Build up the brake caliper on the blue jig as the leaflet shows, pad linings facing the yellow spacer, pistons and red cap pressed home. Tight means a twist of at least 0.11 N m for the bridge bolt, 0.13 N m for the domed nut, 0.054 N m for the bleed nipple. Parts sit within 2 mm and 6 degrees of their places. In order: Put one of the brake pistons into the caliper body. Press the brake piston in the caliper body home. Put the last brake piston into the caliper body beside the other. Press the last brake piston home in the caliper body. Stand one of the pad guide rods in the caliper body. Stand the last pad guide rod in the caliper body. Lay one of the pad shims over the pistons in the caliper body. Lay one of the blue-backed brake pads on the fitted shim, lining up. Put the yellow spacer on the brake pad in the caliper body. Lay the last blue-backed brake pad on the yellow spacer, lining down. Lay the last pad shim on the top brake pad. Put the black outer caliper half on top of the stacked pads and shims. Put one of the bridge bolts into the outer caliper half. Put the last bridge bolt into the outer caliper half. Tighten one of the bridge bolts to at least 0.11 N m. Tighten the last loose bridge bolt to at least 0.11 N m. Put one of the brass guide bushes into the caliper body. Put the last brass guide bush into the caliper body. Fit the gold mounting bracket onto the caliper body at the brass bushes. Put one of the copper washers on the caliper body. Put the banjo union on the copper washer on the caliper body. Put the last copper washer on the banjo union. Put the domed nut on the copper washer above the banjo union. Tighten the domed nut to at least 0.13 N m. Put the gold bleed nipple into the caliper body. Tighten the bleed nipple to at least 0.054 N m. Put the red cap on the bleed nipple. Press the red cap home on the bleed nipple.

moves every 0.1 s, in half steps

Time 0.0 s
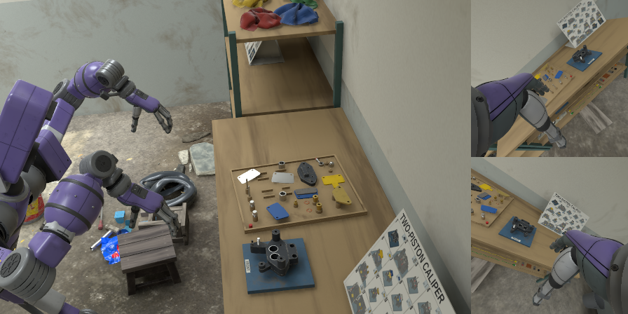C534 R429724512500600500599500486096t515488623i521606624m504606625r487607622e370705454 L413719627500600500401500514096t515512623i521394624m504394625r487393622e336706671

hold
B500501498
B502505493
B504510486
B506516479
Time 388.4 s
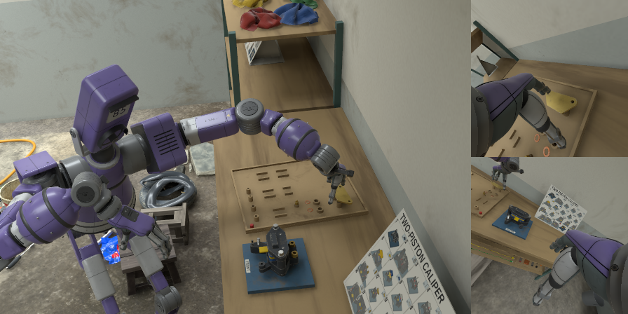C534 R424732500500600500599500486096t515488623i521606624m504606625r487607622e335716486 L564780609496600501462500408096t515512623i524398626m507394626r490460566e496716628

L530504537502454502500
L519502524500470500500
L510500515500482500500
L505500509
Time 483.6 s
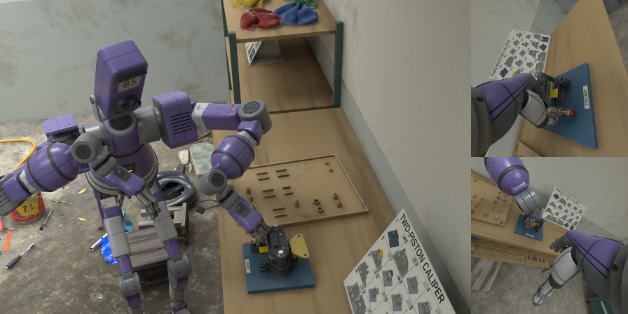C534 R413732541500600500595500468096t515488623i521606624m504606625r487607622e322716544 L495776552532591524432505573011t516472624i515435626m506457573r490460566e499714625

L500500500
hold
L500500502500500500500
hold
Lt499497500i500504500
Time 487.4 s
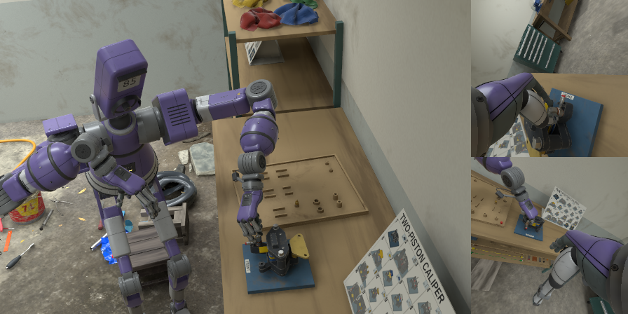C534 R413731541501600500595499468096t515488623i521606624m504606625r487607622e322716544 L495775553534592479544504590011t516472624i517436625m507455562r490457556e506711653

L501500494500428498500i499499500m500501505r500502504e504538469
L501496492498422498500t499500500m500501506r500501505
L501500492500404500500i499498500r500501505e484498411
L501498490500388500500m500500503r500501506e471484387
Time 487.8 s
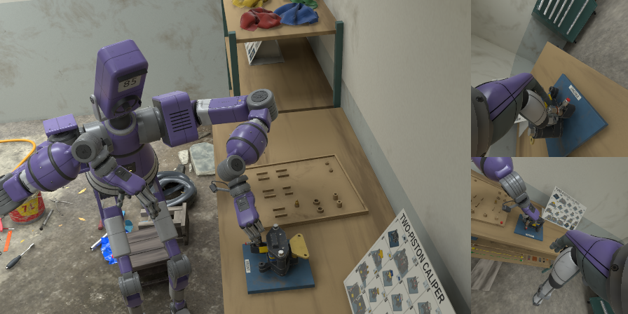C534 R413732541500600500595500468096t515488623i521606624m504606625r487607622e322716544 L495776552540592501488504599011t516472624i516435625m507456568r490459560e505715642

L503500490500382498500m500500502r500501505e459496374
L503500492500398498500m500500502r500501504e457506390
L500502496500442498500t499500500m500500502r500500502
L500500500m500500502
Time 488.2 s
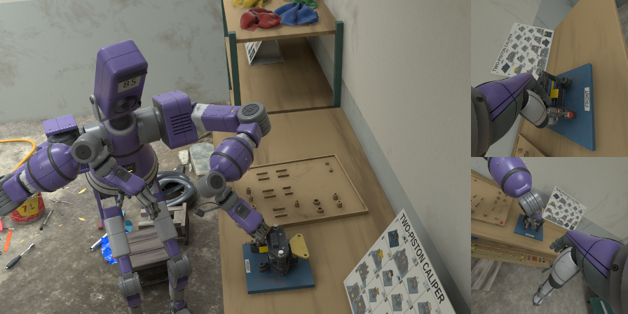C534 R413732541500600500595500468096t515488623i521606624m504606625r487607622e322716544 L495776551531592525429505571012t516472624i516434625m507456570r490460565e498715622

Lm499500502
L500500502502500500500m499500502
Lm500500502
Lm500500502
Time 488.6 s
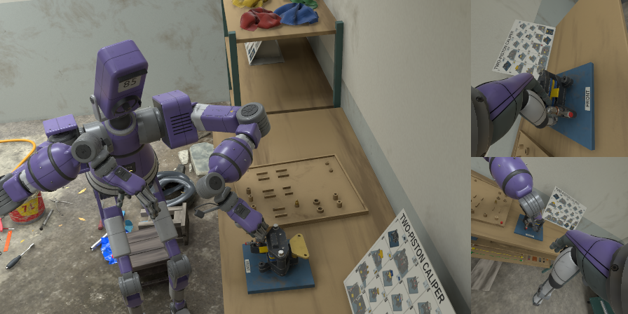C534 R413732541501600500595500468096t515488623i521606624m504606625r487607622e322716544 L495776552531591526429505570012t515472624i516434625m506456572r490460566e497715622

L502500500t500497500i500504500m500500502
L502500500500502500500t500495500i500505500
Li500505500
Lt500499500i500505500
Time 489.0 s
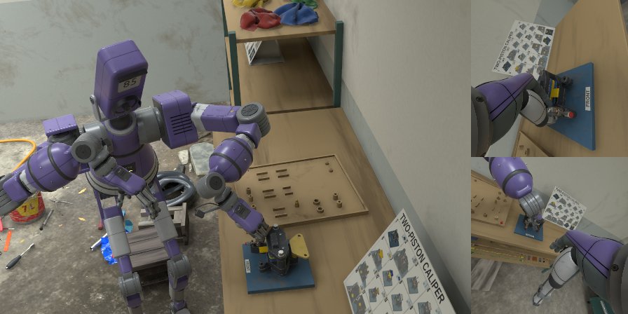C534 R413732541501600500595500468096t515488623i521606624m504606625r487607622e322716544 L495776552532591526429505570007t515469624i516438626m506457574r490460566e498715622

L500500500500514500500t500497499i500503499
L498502502500556500500t501490497i501509497m500500497r500500498
L499502508500596500500t502483494i503514494r500500497
L499500510500616502500m500500497
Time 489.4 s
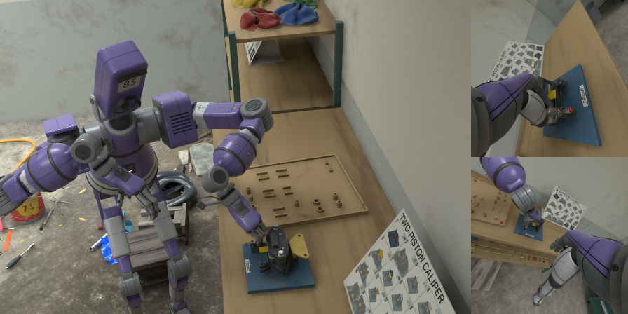C534 R413732541501600500595500468096t515488623i521606624m504606625r487607622e322716544 L495776552539591514458504591005t515469624i516441625m506456572r490460564e502714632

L499500510500612502500t501482495i502514495m500500497r500500497
L501500508498596500500m500500497r500500497
L501500506498582500500t501484495m500500497e508496566
L503502506500572502500m500500497r500500497
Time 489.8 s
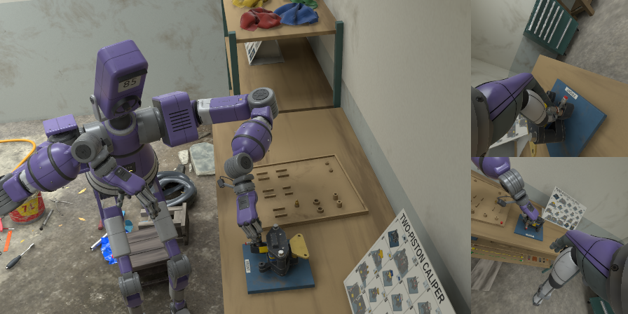C534 R413732541501600500595499468096t515488623i521606624m504606625r487607622e322716544 L495776553539591486526504597004t515467624i516440625m506456569r490460560e506716651

L504502504500566502500
L504500502498560502500t501485495i503516494m500500497r500499497
L506500501498556500500
L506500501500558500500m500500497
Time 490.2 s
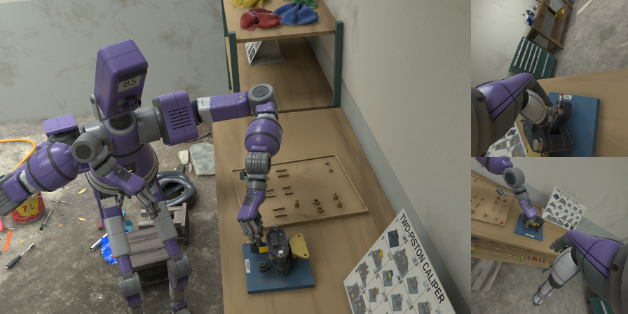C534 R413732541501600500595500468096t515488623i521606624m504606625r487607622e322716544 L495776553529591471564504577004t516467624i516440625m506456566r490459557e507716655

L506502501500566500500r500499499
L506502499500574502500
L506500499500578502500m500499499
L504500498498554502500m500499499r499499499
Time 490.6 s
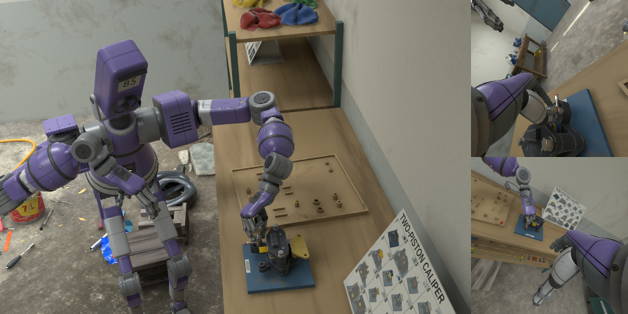C534 R413732541501600500595500468096t515488623i521606624m504606625r487607622e322716544 L496776553511591461593504536004t516467624i516440625m506456564r490458556e507720649

L502500498
L500500498500504500500
hold
Lt500488496i502512496
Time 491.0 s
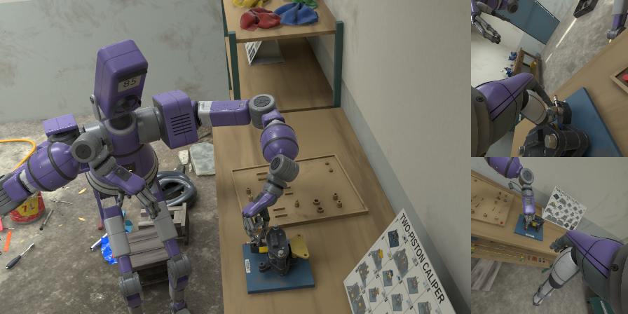C534 R413732541501600500595500468096t515488623i521606624m504606625r487607622e322716544 L496776553507591460596505527005t516467624i516440625m506455563r489457556e506721647

L500500498500502500500t500495499i501505499
L500498498500498500500t500501500i500499500
L498500496502472500500t500501500i499499500
L498500496502442500500t499502500i499498500
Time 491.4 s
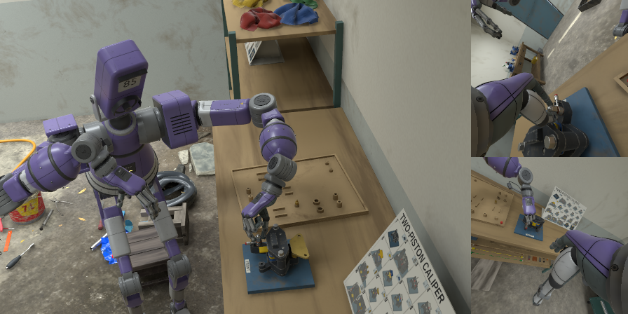C534 R413732541500600500595500468096t515488623i521606624m504606625r487607622e322716544 L496776552512591461592504539007t516469624i516439625m506455563r489457556e507720648

L494500499500426500500t500502500i500498500
L494498499498432500500t500502500i500498500
L494498497500442500500
L496500496500446500500i500499500m500500501r500501501
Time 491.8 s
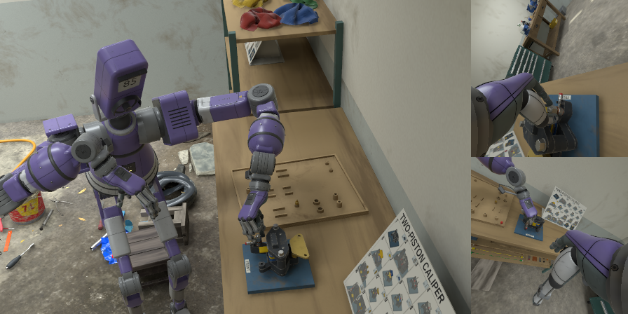C534 R413732541500600500595500468096t515488623i521606624m504606625r487607622e322716544 L495776552529591471565504576011t516471624i516436625m506455563r489457556e506715654

L496500496500446500500
L496500498500442500500e499496490
L498500496500436500500e504524485
L501500494498428500500m500501502r500500501e505540471
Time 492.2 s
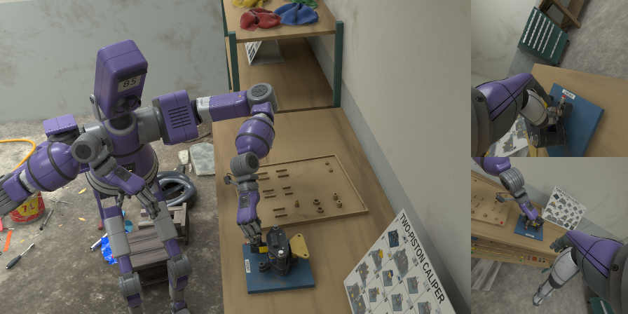C534 R413732541500600500595500468096t515488623i521606624m504606625r487607622e322716544 L495776553538591486528504596011t516472624i516436625m506455564r489458557e506713652

L503498492498422500500t499500500i499499500m500501505r501501505
L503498492500406500500m500501507e486502417
L501498490500390498500t499501500i499499500r500501506e473494386
L501502490500386498500m500499504r500501505e461500376
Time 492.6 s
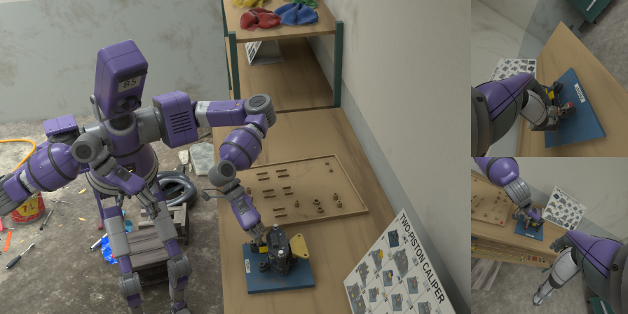C534 R413732541500600500595500468096t515488623i521606624m504606625r487607622e322716544 L495776552539591512461504592011t515472624i515435625m506456570r490459563e504715637

L503500492500394498500m500500502e457500388
L502502496500434498500m500500502
L500500500m500500502r500500501
hold
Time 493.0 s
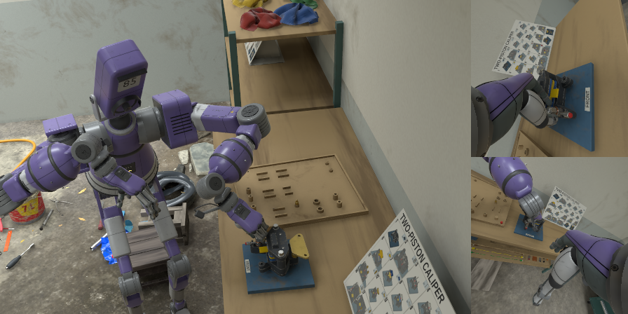C534 R413732541500600500595500468096t515488623i521606624m504606625r487607622e322716544 L495776552532591526429505570012t515472624i515435625m507456573r490460565e498715622

Lm500500502
Lt500497500i500503500
L500500500502502502500t500495500i500505500
Li500505500
Lt500496500i501505500
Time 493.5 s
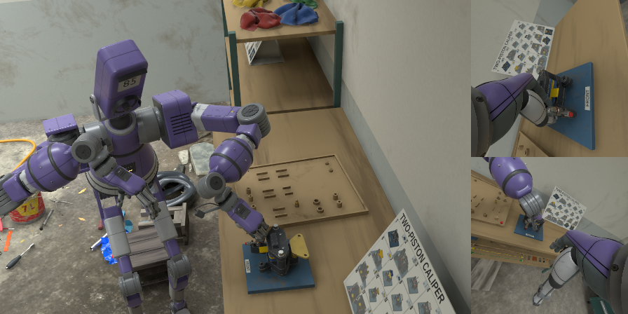C534 R413732541501600500595500468096t515488623i521606624m504606625r487607622e322716544 L495776552531591526429504571007t515469624i515438626m507456574r490460566e498715622

L500500500500510498500t500497499i501504499
L500500504500550500500t500491497i501510497m500500498r500500498
L499500506500592502500t501484495i502515494m500500497r500500497
L497500510500612502500t501483494i502515494
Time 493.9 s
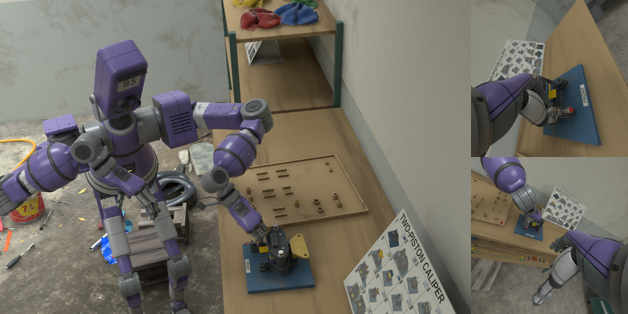C534 R413732541501600500595500468096t515488623i521606624m504606625r487607622e322716544 L495776552538591515455504589005t516468624i516441625m507456573r490460564e502715631

L499500510500614500500t501482494i503515494m500500497r500500497e535518625
L501500508500600500500m500500497r500500497e519510596
L501500506498582502500t501484495i503516494m500500497e508494568
L501500506498574502500m500500497r500499497
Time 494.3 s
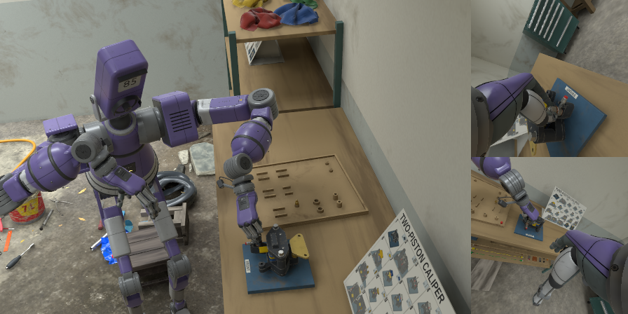C534 R413732541501600500595500468096t515488623i521606624m504606625r487607622e322716544 L495776552539591487524503597004t516467624i516440625m507456569r490460561e506716651

L503500506498568502500
L504500504500562502500m500500497r500499497
L504498504500560500500
L504500502500558500500m500500497r500499498
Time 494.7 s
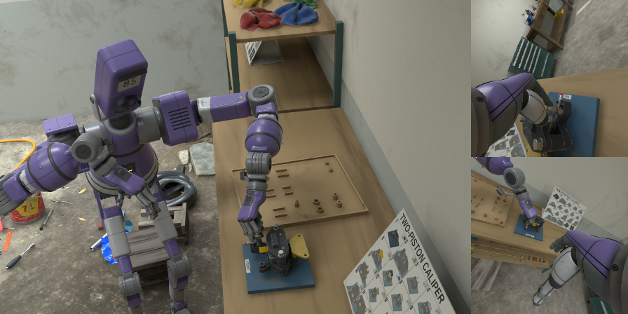C534 R413732541501600500595500468096t515488623i521606624m504606625r487607622e322716544 L495776553528591471565504576004t516467624i516440625m507456566r490459557e507716655

L506500501500564500500
L506500501500576500500m500499497r500499499
L504500502500578502500
L502498500500552502500
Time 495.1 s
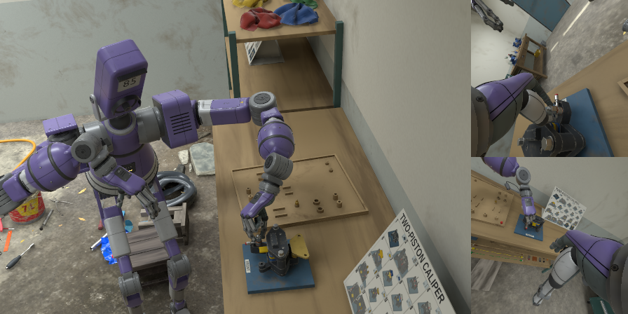C534 R413732541501600500595500468096t515488623i521606624m504606625r487607622e322716544 L496776553511591461593504537004t516467624i516440625m507455563r490458556e507721649

L500498500500522500500
L498498500500506500500
hold
hold
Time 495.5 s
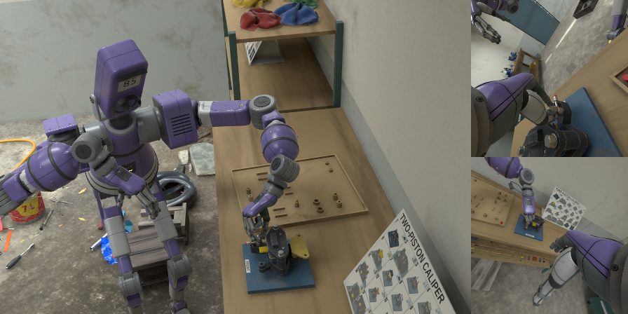C534 R413732541500600500595500468096t515488623i521606624m504606625r487607622e322716544 L496776553506591460596505527004t517467624i516440625m507455563r490457556e506721647

Lt500487496i502513496
L500498500500496500500t500495499i501505499
L498498498500470498500t500501500i500499500
L496500498502440498500t500501500
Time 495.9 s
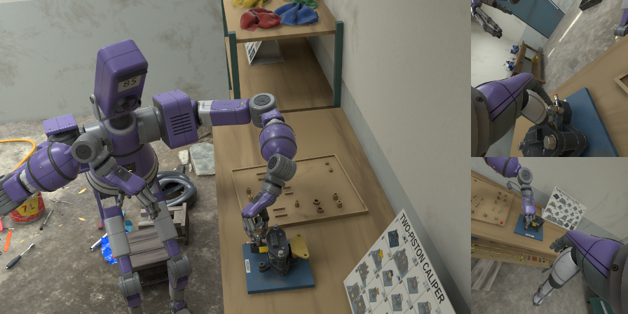C534 R413732541500600500595500468096t515488623i521606624m504606625r487607622e322716544 L496776553513591462591504540006t517468624i517439626m507455563r490457556e507721649

L494500499502426500500t500502500i499498500
L496498498500432500500t500502500i499498500
L496498496498440500500t500502500i500497500
L496500496498444500500
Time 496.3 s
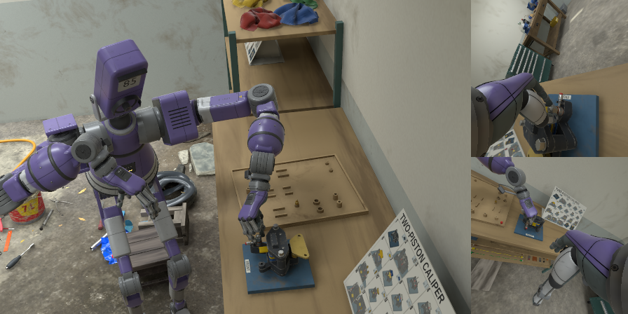C534 R413732541500600500595500468096t515488623i521606624m504606625r487607622e322716544 L495776552529591471564504577010t516471624i516436625m507455563r490457556e506715655

L496502498500444500500i500499500
L496500496500442500500e499496488
L497500494500434500500m500501502r500501502e501518476
L501500494500426500500t499501500m500501506r500501505e502530464
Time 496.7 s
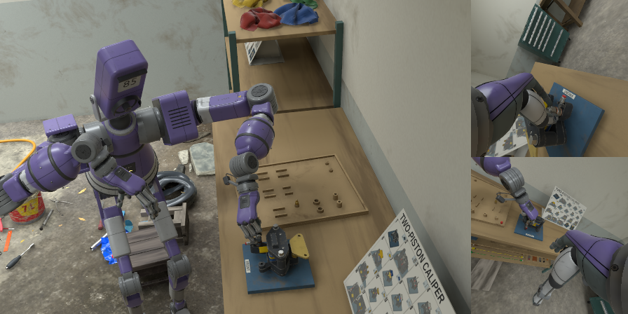C534 R413732541500600500595500468096t515488623i521606624m504606625r487607622e322716544 L495776552538591487525503597011t516471624i516435625m507456564r490458557e506713652

L503498492498418498500i499499500m500502507r500502506e498520446
L501498492500402498500m499501508r500502506e483500409
L501498490500390498500r500501505e468486383
L503500490500384498500m499499504
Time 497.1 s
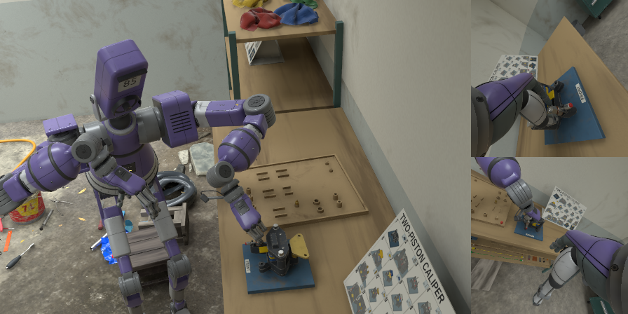C534 R413732541500600500595500468096t515488623i521606624m504606625r487607622e322716544 L495776552538591514456504590011t515472624i515434626m506457572r490460564e503714635

L503500494500404498500m500500502r500500502
L500502498502444498500m500499502r500500501
hold
hold
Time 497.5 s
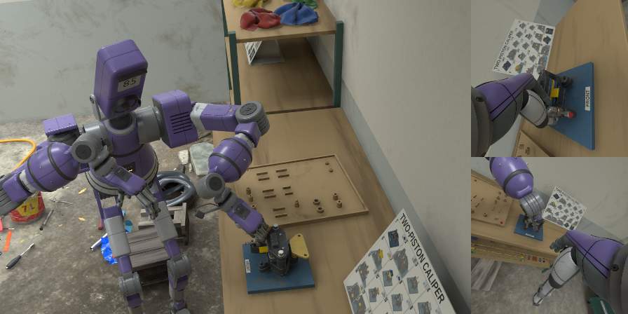C534 R413732541500600500595500468096t515488623i521606624m504606625r487607622e322716544 L495776552532591527428504570012t515472624i515434626m506456574r490460566e497713621

L502500502500500500500
Lt499496500i500505500
L500502500498504500500t499495500
Lt500495500i501506500
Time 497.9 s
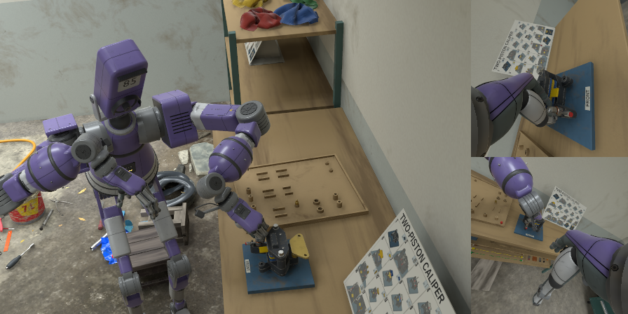C534 R413732541501600500595500468096t515488623i521606624m504606625r487607622e322716544 L495776552532591526429505571007t515469624i515438626m506456574r490460566e497713622

Lt500498500i500504500
L500500500500516500500t501495498i501506498m500500499
L500500504500558500500t501488496i502512495m500500497r500500497
L499502508500598502500t502482494i503516493e545512608
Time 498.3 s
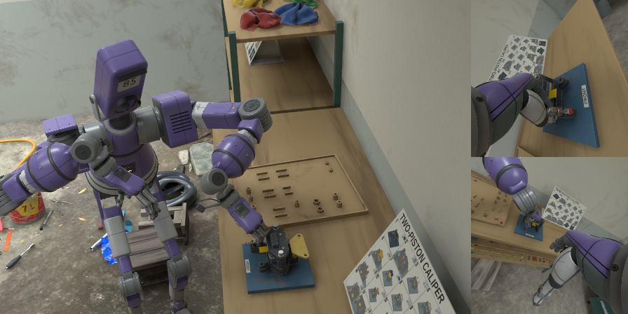C534 R413732541501600500595500468096t515488623i521606624m504606625r487607622e322716544 L495776552538591517451505587005t515469624i516441625m506456573r490460564e500713627

L497500510500616502500m500500497r500500497e545522630
L499500510500610500500i502514495m500500497r500500497
L501500508498594500500t501484495m500500497e517506591
L501500506498578502500m500500497r500500497e505486560
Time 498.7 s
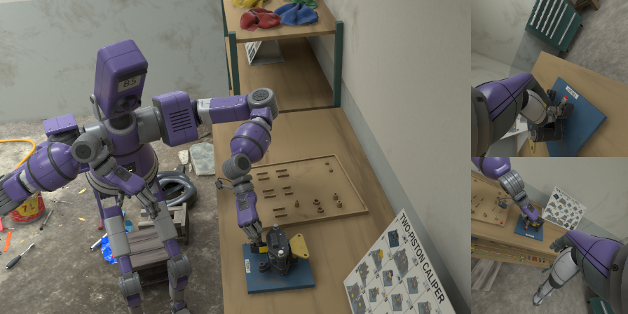C534 R413731541501600500595499468096t515488623i521606624m504606625r487607622e322716544 L495776553539591488521504598004t515467624i516440625m506456569r490460561e506716649

L503500506500570502500
L502500504500564502500i503516495m500500497r500499497
L504500504498558500500
L504500504498556500500
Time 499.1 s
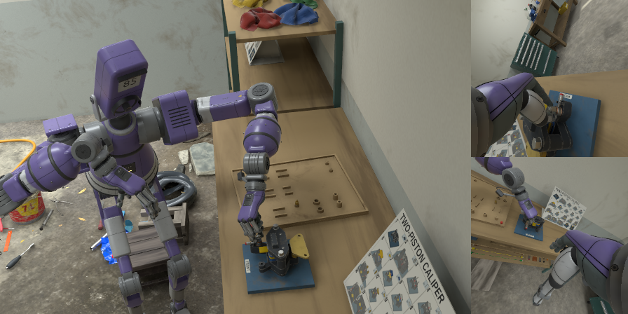C534 R413732541501600500595500468096t515488623i521606624m504606625r487607622e322716544 L495776553530591472560505580004t515467624i516440625m506456566r490459558e506714655

L504500502500556500500t502485495i502516494m500500497r500499498
L504502502502564500500
L504500502500572500500
L506500501500578500500m500499498r500498499
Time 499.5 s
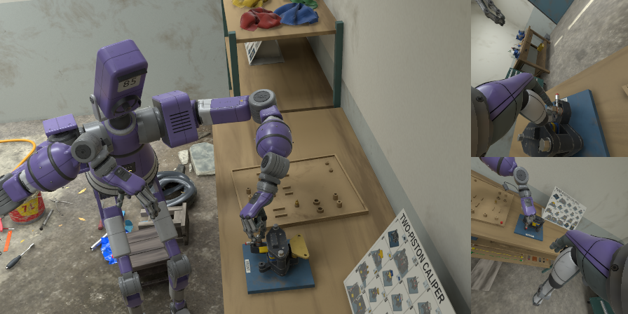C534 R413732541501600500595500468096t515488623i521606624m504606625r487607622e322716544 L496776553514591462590505544004t516467624i516440625m506456564r490458556e507719652

L504500500498556500500
L500500500500528500500
hold
hold
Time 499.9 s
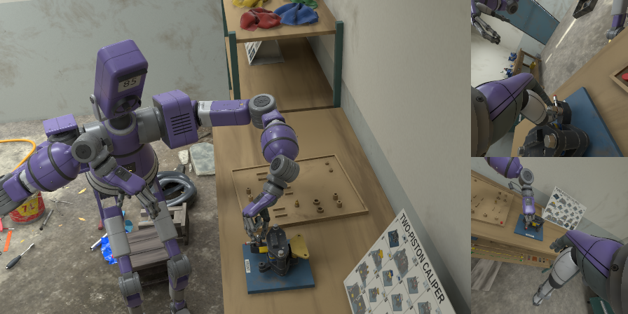C534 R413732541500600500595500468096t515488623i521606624m504606625r487607622e322716544 L496776553507591459596505527005t516467624i516440625m506455562r490456555e506721647

Lt500487496i502514495
L500498500500496500500t500494498i501506498
L498498498500466500500t500501500i500499500
L498500498502434500500t500501500
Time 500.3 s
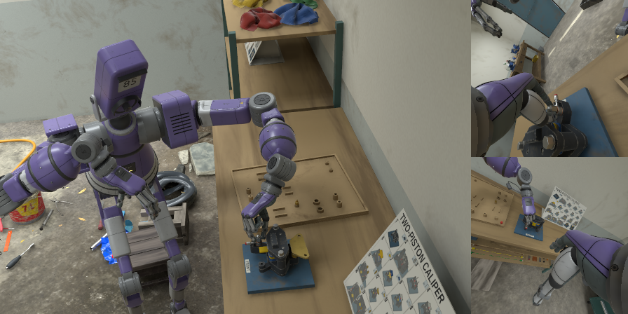C534 R413732541500600500595500468096t515488623i521606624m504606625r487607622e322716544 L496776553513591461591504542007t516468624i516439625m506455562r490456555e507720649

L494498499500422500500t500502500i500498500
L494498497498432500500t500502500i499498500
L496498496498442500500t500503500i499498500
L496500498500448500500i500498500
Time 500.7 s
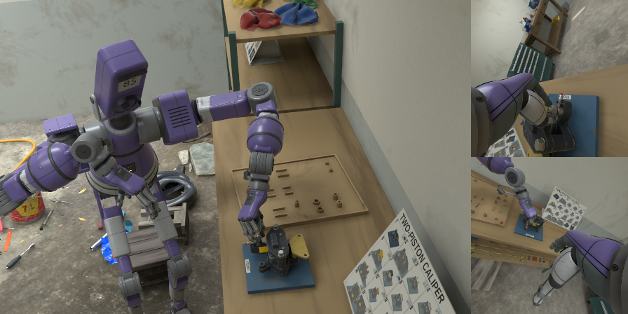C534 R413732541500600500595500468096t515488623i521606624m504606625r487607622e322716544 L495776553530591471562504578011t516471624i515436626m506455562r490456555e506713655

L496500498500448502500
L496502496500444502500i500499500m500500502r500501502e498498484
L499502494500436500500i500499500m500503504r500503506e503528477
L503500494500428498500m500501506r500503506e504538467
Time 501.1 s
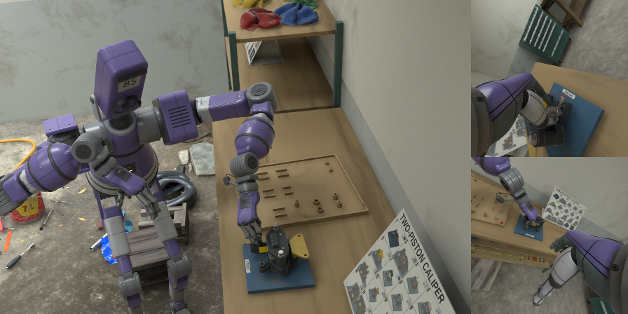C534 R413732541500600500595500468096t515488623i521606624m504606625r487607622e322716544 L495776553538591486525504597011t516472624i515435626m506456565r490458559e506712652

L503496492498418500500m500501508r500502507e498520448
L501498492498402500500t500501500r500501505e484498411
L501498490500388500500t499501500m500500505r500500504e468488381
L503500490500384498500e457494372
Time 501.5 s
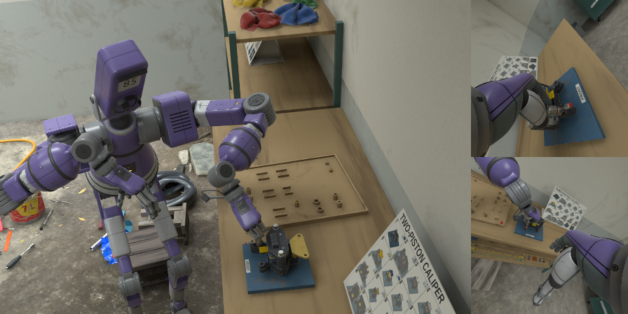C534 R413732541500600500595500468096t515488623i521606624m504606625r487607622e322716544 L496776552538592513457505590012t515472624i515434626m506457572r490460565e503714636

L501500494502402498500m500500502e457506392
L500502498502444498500
Lm500500501
hold
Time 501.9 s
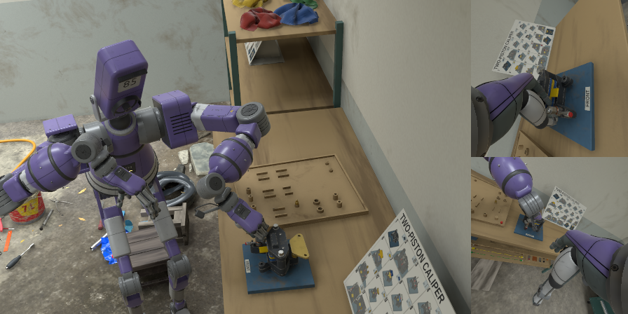C534 R413732541500600500595500468096t515488623i521606624m504606625r487607622e322716544 L495776552532591526429505570012t515472624i515434626m507457574r490460566e497714622

L500500500500500500500
hold
L500500500
Lt500496500i500505500
L500500500502502500500
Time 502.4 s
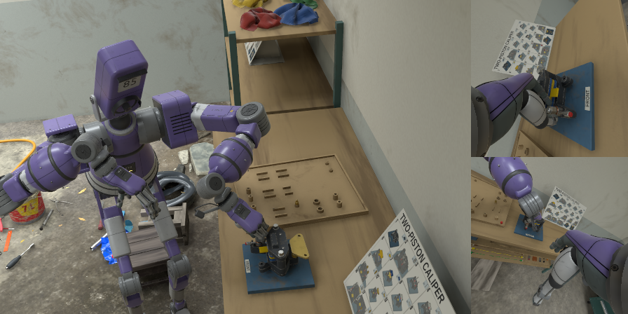C534 R413732541501600500595500468096t515488623i521606624m504606625r487607622e322716544 L495776552532591526429505570011t515472624i515435626m507457574r490460566e497714622

Li500506500
Lt500497501i500504500
L500500500498516500500t500499500i500503499
L498500504500560502500t501493498i502509497m500500499r500500499
